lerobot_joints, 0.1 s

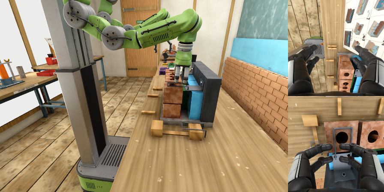R joints 1 1 45 59 133 140 39, 519 -174 956, -7 11 -99, 2 99 11, 14, tips 18 -15 130, 18 15 131, -18 15 131, -18 -15 131. L joints 28 -23 76 64 71 -160 -138, 415 375 1047, 0 0 -100, 100 -1 0, 98, tips 18 57 146, 18 -57 146, -18 -56 147, -18 57 146. Torso joints 834. Base. Camera 464 -826 1167, -17 90 -40, 99 17 -3
{"right_j1.pos": 0.5, "right_j2.pos": 1.4, "right_j3.pos": 44.6, "right_j4.pos": 59.3, "right_j5.pos": 132.5, "right_j6.pos": 140.1, "right_j7.pos": 38.6, "right_grip.pos": 11, "right_thumb_x.pos": 18.2, "right_thumb_y.pos": -15.2, "right_thumb_z.pos": 130.3, "right_index_x.pos": 18.4, "right_index_y.pos": 15.3, "right_index_z.pos": 130.9, "right_middle_x.pos": -18.4, "right_middle_y.pos": 15.1, "right_middle_z.pos": 131.0, "right_ring_x.pos": -18.4, "right_ring_y.pos": -15.4, "right_ring_z.pos": 130.7, "left_j1.pos": 28.1, "left_j2.pos": -23.2, "left_j3.pos": 76.1, "left_j4.pos": 64.0, "left_j5.pos": 70.8, "left_j6.pos": -160.1, "left_j7.pos": -137.8, "left_grip.pos": 78, "left_thumb_x.pos": 18.3, "left_thumb_y.pos": 57.4, "left_thumb_z.pos": 146.4, "left_index_x.pos": 18.4, "left_index_y.pos": -56.9, "left_index_z.pos": 146.3, "left_middle_x.pos": -18.4, "left_middle_y.pos": -56.2, "left_middle_z.pos": 147.0, "left_ring_x.pos": -18.4, "left_ring_y.pos": 57.3, "left_ring_z.pos": 146.3, "t1.pos": 834.3, "forward.pos": 0.0, "left.pos": 0.0, "turn_left.pos": 0.0}

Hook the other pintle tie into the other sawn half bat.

{"right_j1.pos": 0.5, "right_j2.pos": 0.6, "right_j3.pos": 48.4, "right_j4.pos": 58.2, "right_j5.pos": 129.3, "right_j6.pos": 144.5, "right_j7.pos": 35.5, "right_grip.pos": 11, "right_thumb_x.pos": 18.1, "right_thumb_y.pos": -15.1, "right_thumb_z.pos": 130.3, "right_index_x.pos": 18.4, "right_index_y.pos": 15.4, "right_index_z.pos": 130.9, "right_middle_x.pos": -18.4, "right_middle_y.pos": 15.2, "right_middle_z.pos": 130.9, "right_ring_x.pos": -18.4, "right_ring_y.pos": -15.6, "right_ring_z.pos": 130.8, "left_j1.pos": 28.1, "left_j2.pos": -23.2, "left_j3.pos": 76.1, "left_j4.pos": 64.0, "left_j5.pos": 70.8, "left_j6.pos": -160.1, "left_j7.pos": -137.8, "left_grip.pos": 78, "left_thumb_x.pos": 18.3, "left_thumb_y.pos": 57.3, "left_thumb_z.pos": 146.4, "left_index_x.pos": 18.4, "left_index_y.pos": -57.0, "left_index_z.pos": 146.3, "left_middle_x.pos": -18.4, "left_middle_y.pos": -56.5, "left_middle_z.pos": 147.0, "left_ring_x.pos": -18.4, "left_ring_y.pos": 57.4, "left_ring_z.pos": 146.5, "t1.pos": 834.3, "forward.pos": -0.2, "left.pos": 0.0, "turn_left.pos": 0.0}
